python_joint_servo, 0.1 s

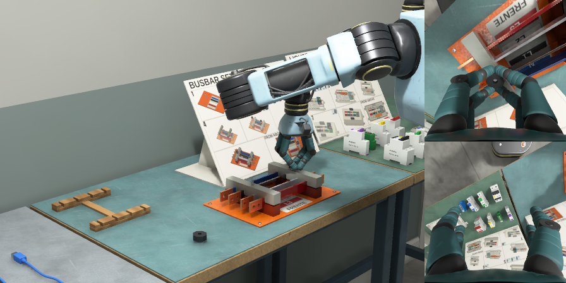R joints 96 39 -82 87 94 -102 -41, 519 -179 1139, 0 0 -100, 0 100 0, 112, tips 19 -66 131, 19 66 131, -19 66 131, -19 -66 131. L joints 50 57 -67 114 -113 88 135, 412 221 926, 0 0 -100, 15 99 0, 0, tips 20 6 128, 19 -8 129, -19 -7 129, -19 7 129. Torso joints 783. Base. Camera -1103 994 1511, 90 -32 -30, -34 -94 0
right.servo_j([1.668, 0.675, -1.431, 1.521, 1.636, -1.774, -0.713])
right.gripper.move(0.112)
right.move_thumb(0.019, -0.066, 0.131)
right.move_index(0.019, 0.066, 0.131)
right.move_middle(-0.019, 0.066, 0.131)
right.move_ring(-0.019, -0.066, 0.131)
left.servo_j([0.879, 0.992, -1.178, 1.998, -1.980, 1.532, 2.359])
left.gripper.move(0.000)
left.move_thumb(0.020, 0.006, 0.128)
left.move_index(0.019, -0.008, 0.129)
left.move_middle(-0.019, -0.007, 0.129)
left.move_ring(-0.019, 0.007, 0.129)
torso.move(0.783)
base.move(0.000, 0.000, 0.000)

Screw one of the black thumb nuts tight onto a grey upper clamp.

right.servo_j([1.666, 0.674, -1.432, 1.521, 1.635, -1.773, -0.712])
left.servo_j([0.943, 1.006, -1.252, 1.995, -1.954, 1.504, 1.731])
left.move_thumb(0.019, 0.002, 0.127)
left.move_index(0.019, 0.004, 0.124)
left.move_middle(-0.019, 0.003, 0.125)
left.move_ring(-0.019, -0.003, 0.125)
